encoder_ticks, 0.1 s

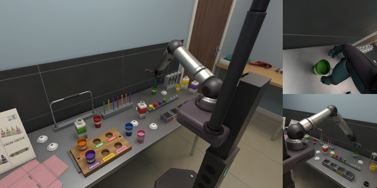R joints 8 68 -15 68 -26 14 58, 698 -232 111, 0 0 -100, 71 -70 0, 69, tips 15 5 124, 23 89 126, 6 88 125, -10 40 66, -21 39 60. Torso joints 816. Base. Camera -256 783 828, 64 -57 -52, -64 -77 5
2141,2821,1878,2826,1751,2211,2713,69,15,5,124,23,89,126,6,88,125,-10,40,66,-21,39,60,816,0,0,2048

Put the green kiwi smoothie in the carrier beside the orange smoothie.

2139,2827,1876,2823,1751,2209,2716,69,15,5,124,23,89,126,6,88,125,-10,40,66,-21,39,59,816,0,0,2048
